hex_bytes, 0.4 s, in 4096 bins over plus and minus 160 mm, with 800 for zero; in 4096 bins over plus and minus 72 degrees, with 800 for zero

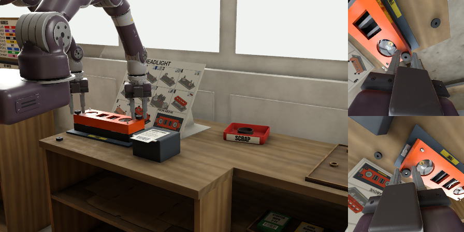R -134 379 1362, 1 100 0, -99 1 -15, 33. L -383 379 1449, 0 100 1, -97 0 -26, 31. Base. Camera 470, 0 27 96, 100 1 0

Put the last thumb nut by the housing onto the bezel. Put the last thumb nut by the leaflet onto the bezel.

8047F67CC8008008008C08068047CC8098047EC8C2800800800
